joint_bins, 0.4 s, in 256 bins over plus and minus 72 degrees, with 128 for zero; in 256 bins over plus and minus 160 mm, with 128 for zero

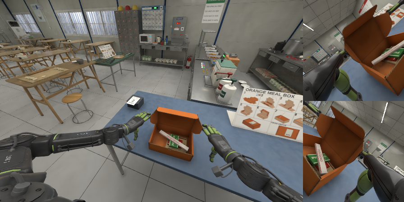R joints 35 63 -63 124 0 -34 67, 475 -165 114, 45 22 -87, 79 37 50, 96, tips 15 -36 106, 23 130 107, 4 131 108, -13 130 105, -30 124 85. L joints 36 67 -66 124 -6 -32 74, 473 184 113, 46 -22 -86, -79 35 -51, 96, tips 15 36 106, 24 -130 107, 4 -130 108, -13 -131 104, -30 -124 84. Torso joints 445. Base. Camera 105 25 628, 76 23 -61, 29 -96 0

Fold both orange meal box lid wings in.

125 124 128 132 124 122 128 255 128 131 131 126 122 133 128 124 132 128 123 132 130 123 133 125 125 128 132 125 121 128 255 128 125 131 125 133 132 128 132 132 128 133 132 130 133 134 128 128 128 128
